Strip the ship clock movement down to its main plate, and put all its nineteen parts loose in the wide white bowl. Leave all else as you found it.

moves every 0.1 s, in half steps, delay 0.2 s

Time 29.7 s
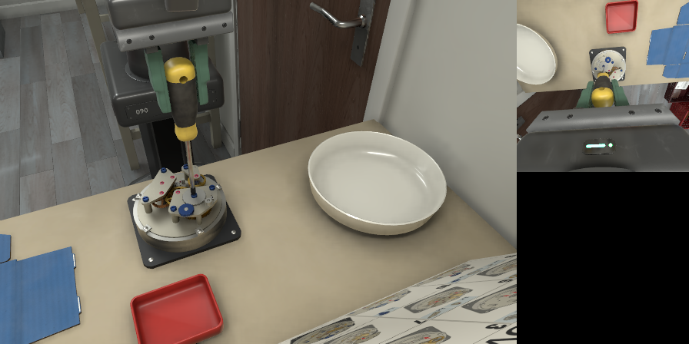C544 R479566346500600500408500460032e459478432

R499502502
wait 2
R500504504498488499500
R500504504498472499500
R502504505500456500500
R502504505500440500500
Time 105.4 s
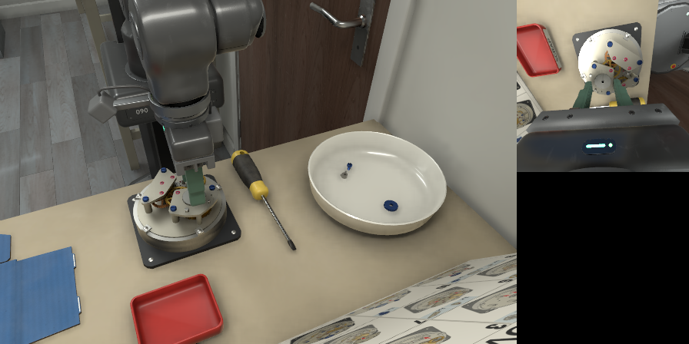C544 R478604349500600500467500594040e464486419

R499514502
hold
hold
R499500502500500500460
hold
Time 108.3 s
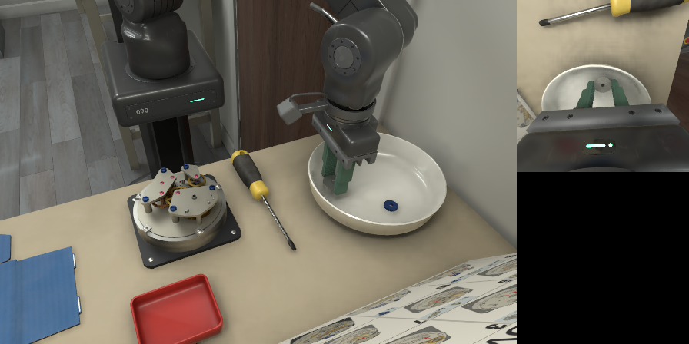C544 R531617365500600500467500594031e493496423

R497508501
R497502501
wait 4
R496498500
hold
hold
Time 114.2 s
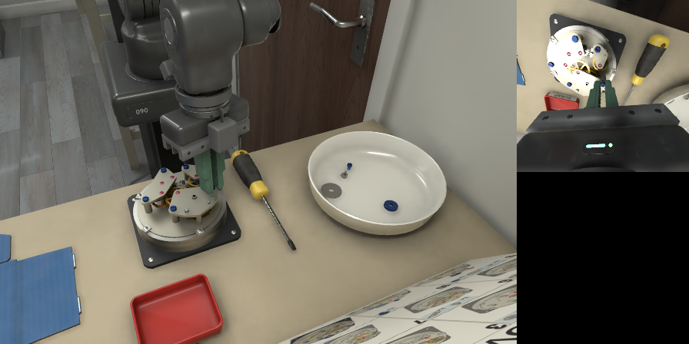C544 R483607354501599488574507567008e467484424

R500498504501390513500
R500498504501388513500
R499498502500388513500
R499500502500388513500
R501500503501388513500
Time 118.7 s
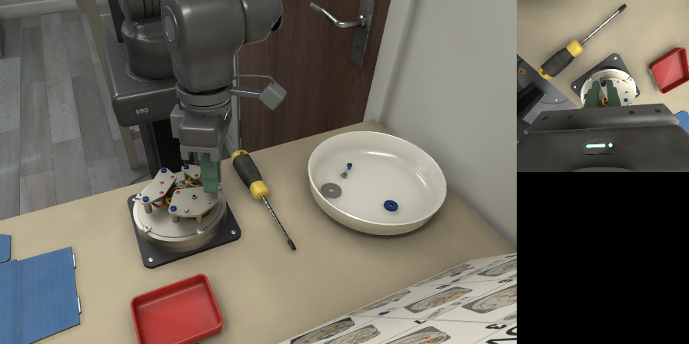C544 R484607354500599490479490403014e467484424

R497498501500616487500
R497500501500618487500
R499500502500618487500
R499498502500616487500
R499498502500616487500
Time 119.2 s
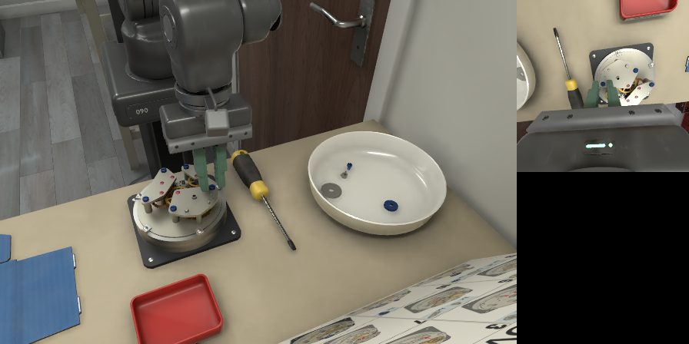C544 R484607354501599490403498475014e467484424

R499498502500616487500
R499500502500616487500
R499498502500616487500
R499498504500618487500
R499498502500618489500
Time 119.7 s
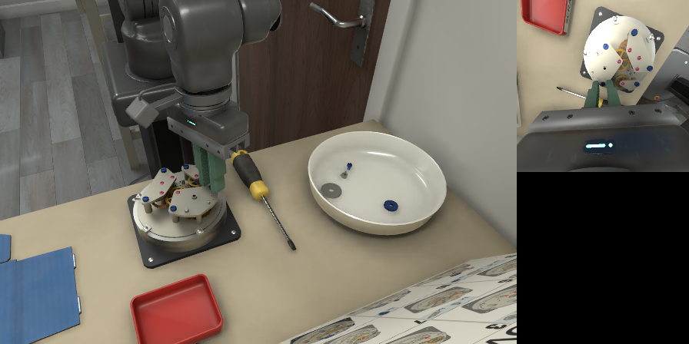C544 R484607354501599490433508574014e467484424

R499500502500616489500
R499502502500616487500
R499502502500608487486
R499502502501568492500
R499500502501526498500
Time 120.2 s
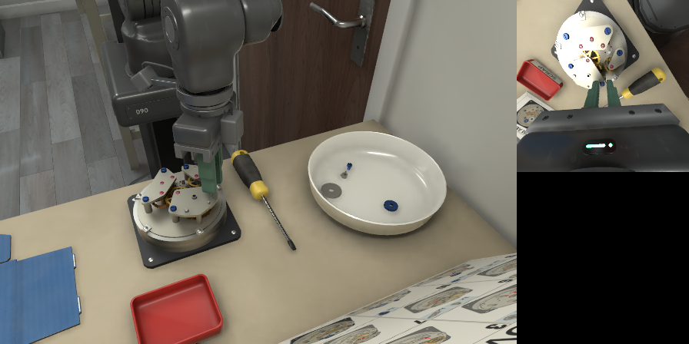C544 R484607354500599490536509593014e467484424

hold
hold
hold
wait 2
R500498504500450504500
R500498504499402508500
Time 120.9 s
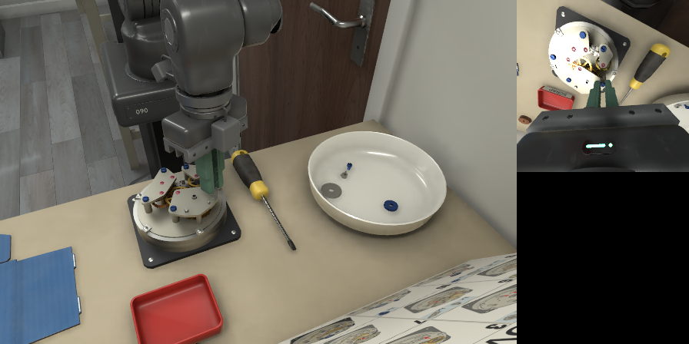C544 R483607354500599490563508577008e467484424

R500498504500384511500
R500498504500382513500
R501498503500380513500
R501500503502380511500
R499500502502382511500
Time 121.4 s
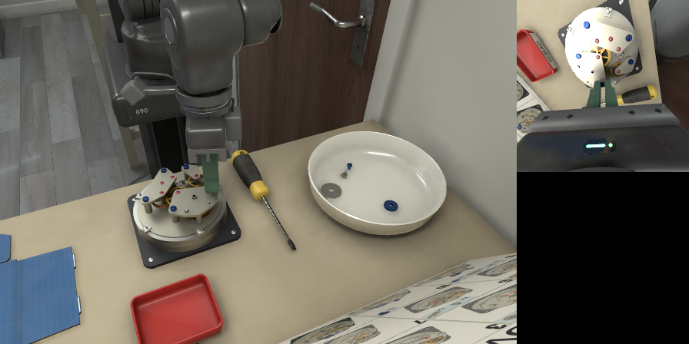C544 R484607354500599489479510597008e467484424

R499500502500382511500
R501500503500380511500
R501500503500382511500
R501500503500382511500
R501500503500382511500
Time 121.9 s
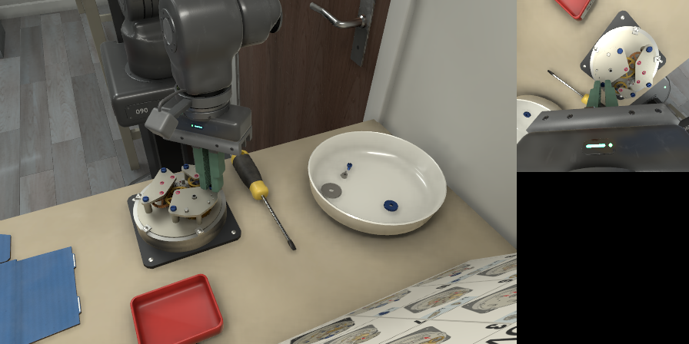C544 R483607354500600491403503525008e467484423

R501500503498384510500
R501500503498384510500
R501500503500382511500
R501500503500382513500
R501500503500382511500
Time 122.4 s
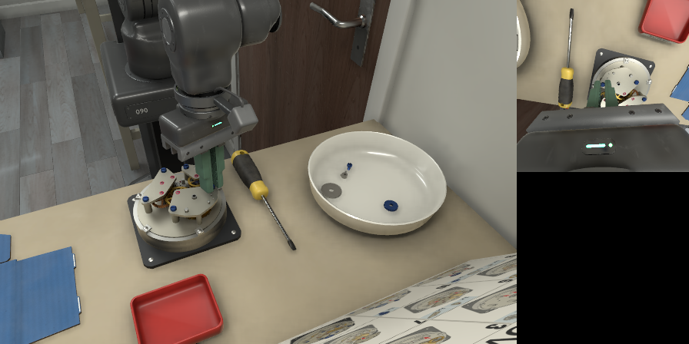C544 R483607354501600491434494425007e467484424

R501500503500382511500
R501500503498384510500
R501500503498384510500
R500500504501382509500
R500500504501382509500
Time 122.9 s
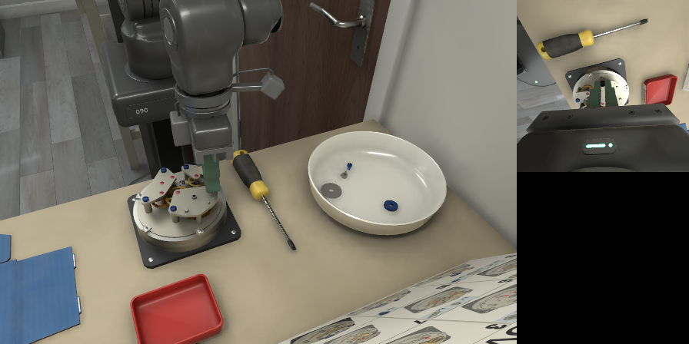C544 R483607354500600491537491407007e467484423

R500500504500384511500
R500500504500382511500
R501500503500382511500
R501500503501392509510
R501500503500432504507
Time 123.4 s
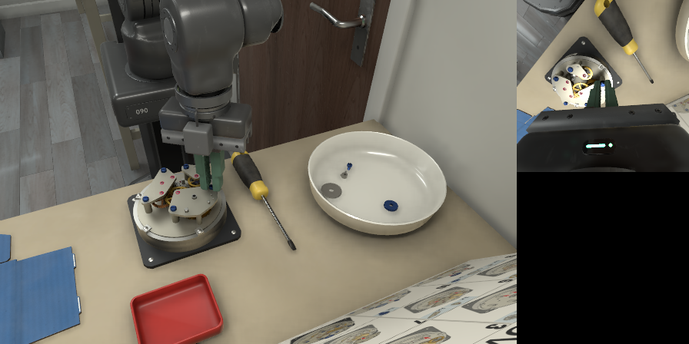C544 R483607354500600491600499491007e467484423

R501500503500474500500
R499500502500496500500
R497498501500508500500
R499496502500548496500
R499494502501592492500
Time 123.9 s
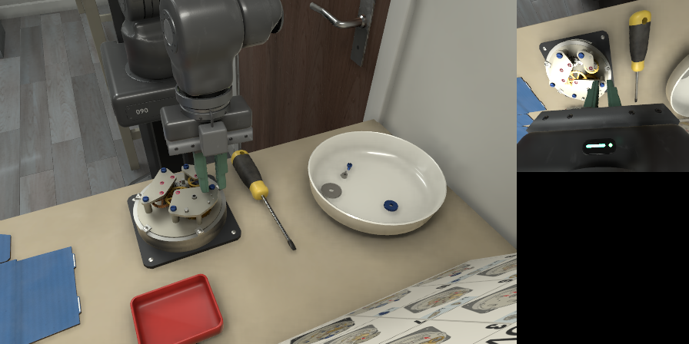C544 R484607354500600492595502531014e467484423

R499494502501614492500
R499498502499618491500
R499500502499618491500
R499498502500616489500
R499498502500616489500
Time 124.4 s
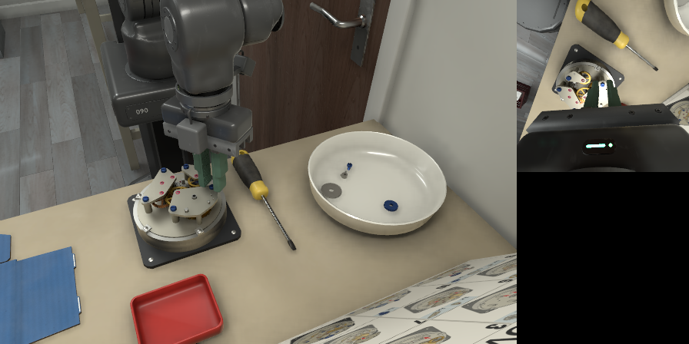C544 R484606354500600491584495445014e467484424

R499498502502618490500
R499500502502618490500
R497500501499616491500
R499498502499616491500
R499498502500616489500
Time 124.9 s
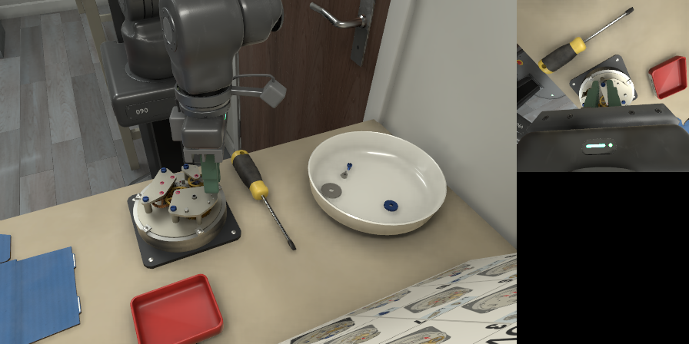C544 R484607354500600492489492401014e467484423

R499498502502618490500
R499498502502618490500
R499498502500616489500
R499500502500616489500
R499500502500618489500
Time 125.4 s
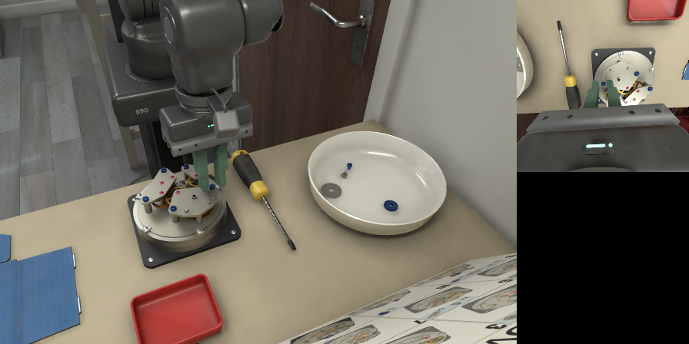C544 R484606354500600492407497465014e467484424

R499498502501618492500
R499498502502616490500
R499498502500616489500
R497498501499618491500
R499498502499618491500
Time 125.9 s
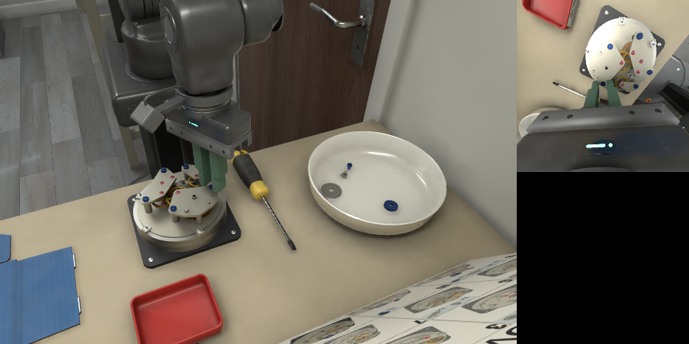C544 R484606354501600492426506567014e467484424

R499500502500616489500
R499500502500616489500
R499500502500616489500
R499502502501608492486
R499502502500568494500
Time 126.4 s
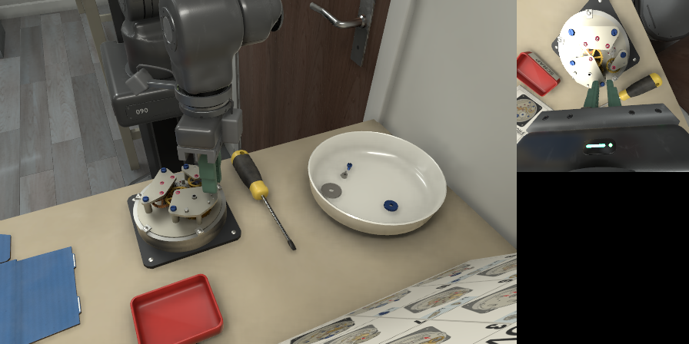C544 R484606354500600492526508596014e467484424

R499500502499526497500
hold
hold
hold
hold
hold
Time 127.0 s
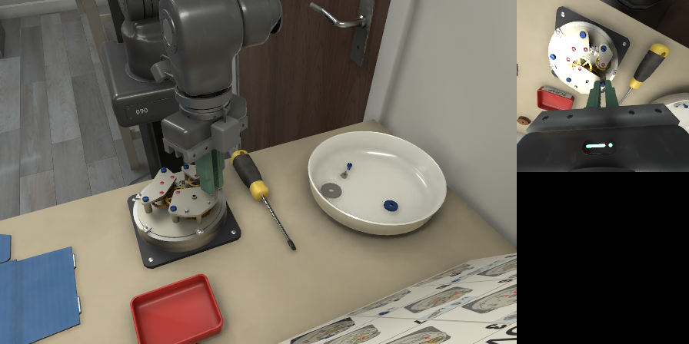C544 R484607354500600491563507577008e467484423

R499498504500450504500
R499498504501402509500
R499498504500384511500
R499498504500382511500
R500498504501382509500
R500498504501382509500
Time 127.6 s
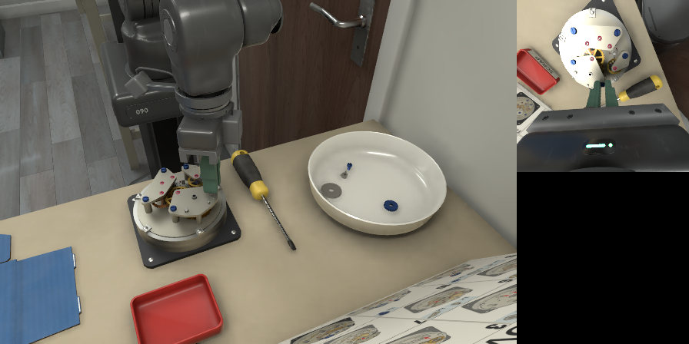C544 R484607354500600491501509600008e467484423

R499498504500382511500
R499498502500380511500
R499498502501382509500
R499498502501384509500
R501498503500382511500
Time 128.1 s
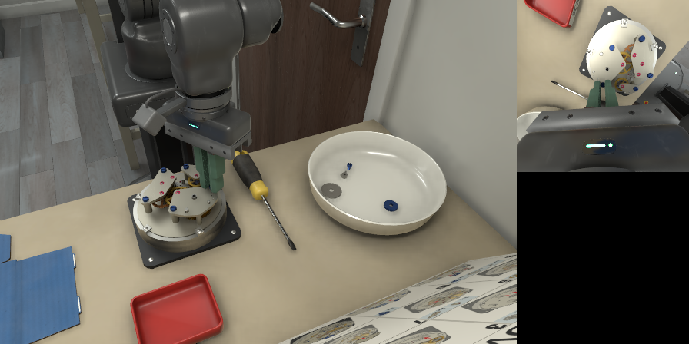C544 R484607354500600492411504545008e467484423

R501498503500382511500
R501498503501384509500
R501498503499384508500
R501498503499382508500
R501498503501382509500
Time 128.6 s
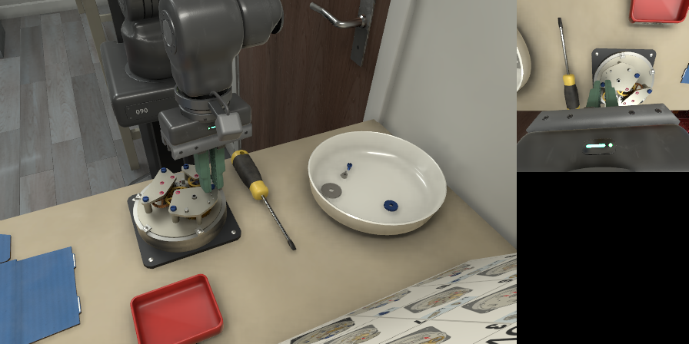C544 R483607354500600493419496442008e467485423

R501498503501382509500
R501498503499382508500
R501498503500384506500
R501498503500384506500
R501498503499382508500
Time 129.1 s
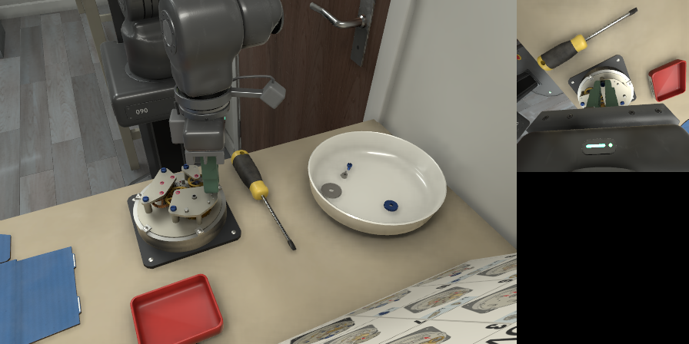C544 R483607354500600493516493402008e467485423

R500498504499382508500
R500498504501382509500
R501498503501384509500
R501500503502384507500
R500498504500390506500
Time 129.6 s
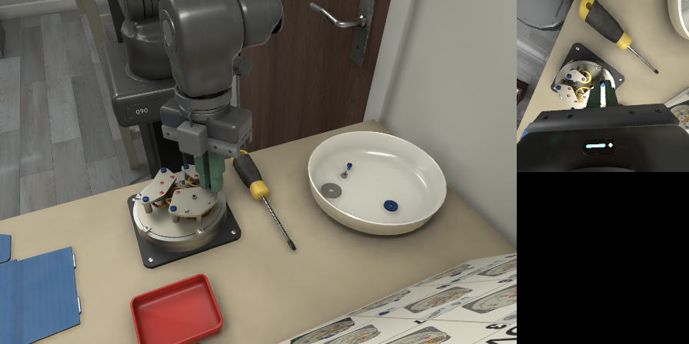C544 R483607354500600493595498469008e467485423

R500494504499430504500
R500492504
hold
R500496500
hold
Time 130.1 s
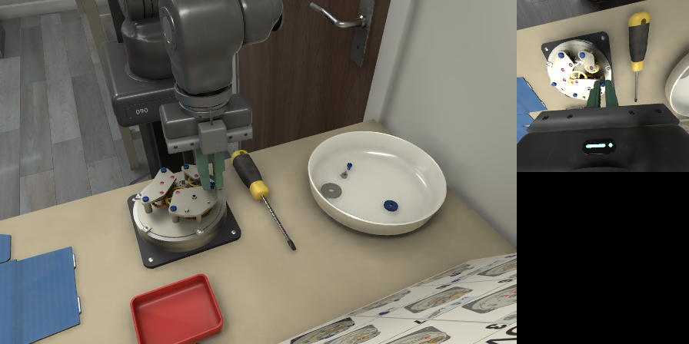C544 R484606354500600493595502532008e467484423

R499498502
R499496502
R499488502
R503478503500502500500
R518470509503518499500
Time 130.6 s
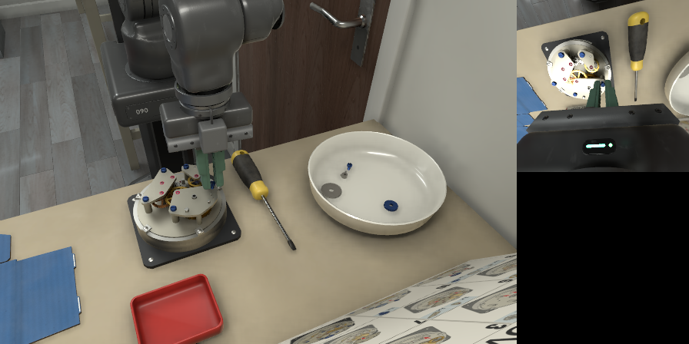C544 R484605354500600493595502531008e467484424

R536468513503540497500
R551476517503570497500
R561486521504594495500
R564494522504606495500
R564496522504610495500
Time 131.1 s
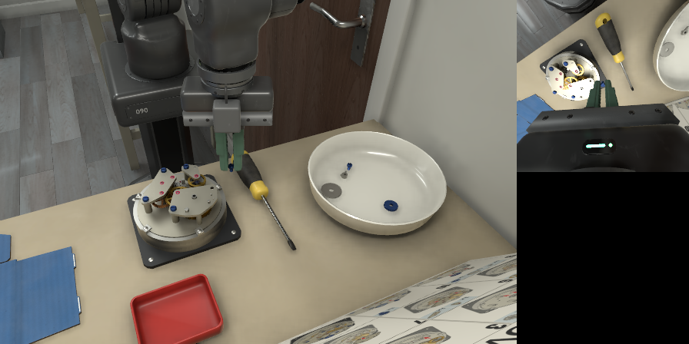C544 R492599357500600495600500493008e468482428

R564498524505610498500
R562500521505610498500
R562500521504610500500
R562498521504610500500
R564498524504612501500
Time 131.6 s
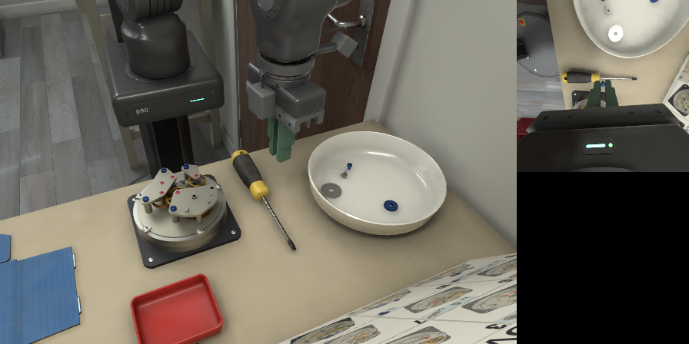C544 R510599362500600499546500411008e476484429

R564500522504612501500
R562504521506610502500
R559512520505608504500
R551526519503602503500
R540542517503590503500
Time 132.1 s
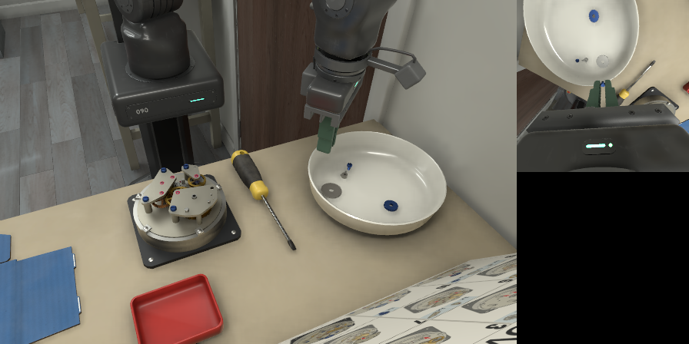C544 R527599368499600504447503415008e484488429

R522554508503564503500
R507560503501534503500
R497552501500514500500
R497538501
R497526501
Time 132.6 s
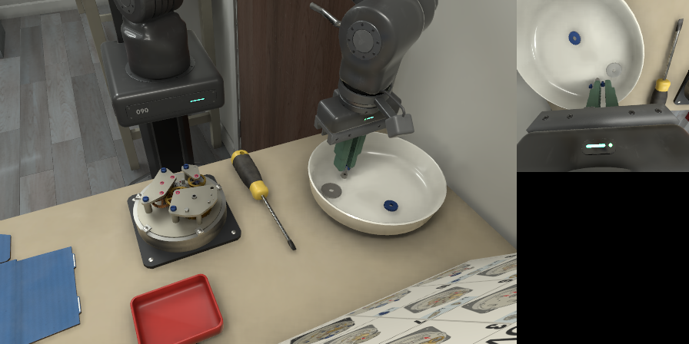C544 R535613370499600507408502460008e494495426

R497516501
R497508501
hold
hold
hold
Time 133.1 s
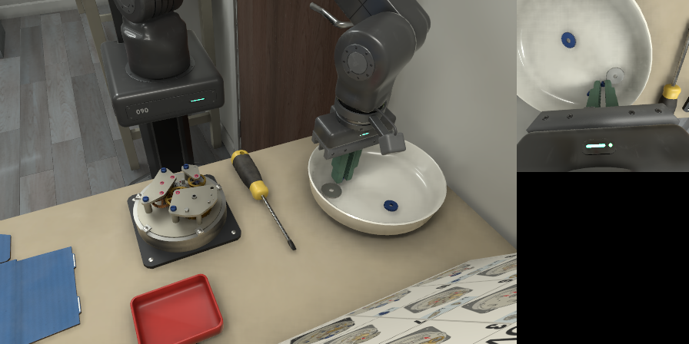C544 R535618370499600507408502461008e496498423

hold
hold
R496498500
hold
hold
hold
R497498501500500500510
R497498501500500500506
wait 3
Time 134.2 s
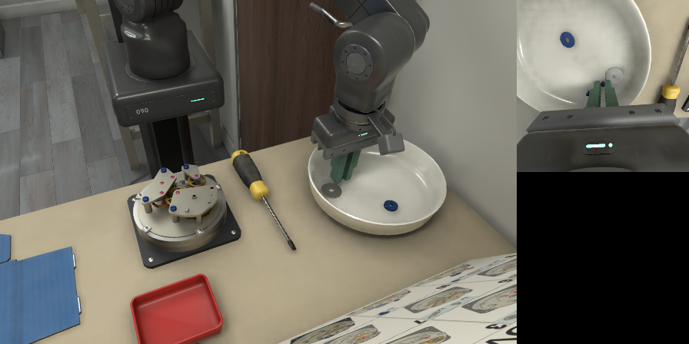C544 R535618370499600507408502461008e496498423

hold
hold
hold
hold
hold
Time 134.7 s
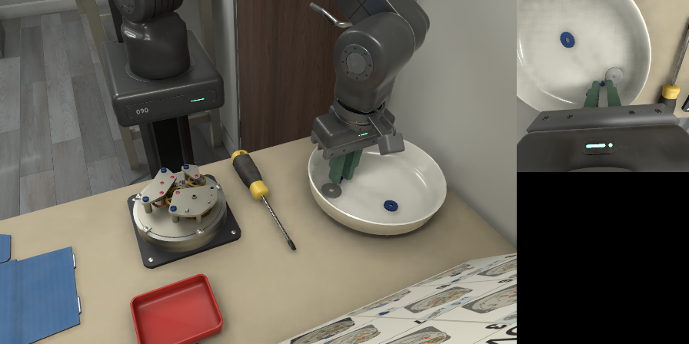C544 R535618370499600507408502461014e496498423

R497484501
R497468501
R496446500498502499500
R490432498498510499500
R468432488499534502500
